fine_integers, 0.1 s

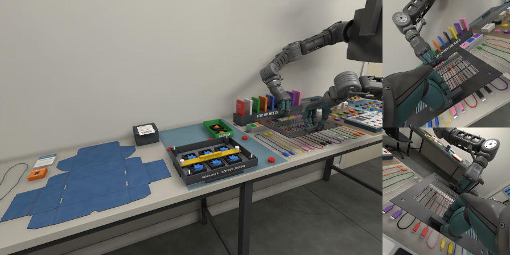R 571 82 911, 1 0 -100, -23 97 -1, 7, tips 15 36 124, 21 57 126, 4 58 125, -12 57 122. L 525 278 913, 0 1 -100, -22 98 1, 7, tips 16 -35 124, 22 -56 126, 4 -57 125, -12 -56 121. Base. Camera 1150 1051 1292, -10 -92 -38, -99 13 -6
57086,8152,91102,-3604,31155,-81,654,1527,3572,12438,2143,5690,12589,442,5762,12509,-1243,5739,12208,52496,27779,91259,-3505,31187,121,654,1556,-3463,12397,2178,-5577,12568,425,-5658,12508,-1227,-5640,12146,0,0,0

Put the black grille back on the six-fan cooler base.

57067,8102,91304,-3584,31183,-88,0,1808,6139,11369,2007,4141,11977,431,5110,12225,-1238,5258,12049,52516,27732,91440,-3518,31199,122,0,1738,-5864,11414,1984,-3877,11864,456,-4978,12197,-1169,-5185,11977,13,-4,0
